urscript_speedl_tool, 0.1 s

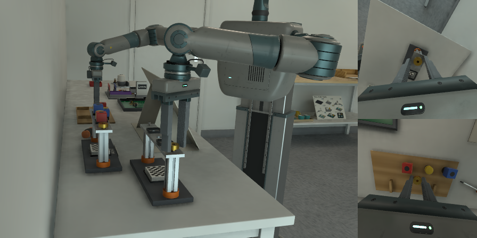R -388 360 1719, 0 100 0, 27 0 -96, 29. L 2 273 845, 0 100 0, -64 0 -77, 47. Base. Camera 427, 1 24 97, 100 -5 0

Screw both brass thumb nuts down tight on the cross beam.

speedl(in_tool([0.033, 0.222, -0.054, 0.01, -0.01, -0.21]), a=5) # right
rq_move(218) # right
speedl(in_tool([0.000, 0.000, 0.000, 0.00, 0.00, 0.00]), a=5) # left
rq_move(161) # left
set_base([0.000, 0.000, 0.00])
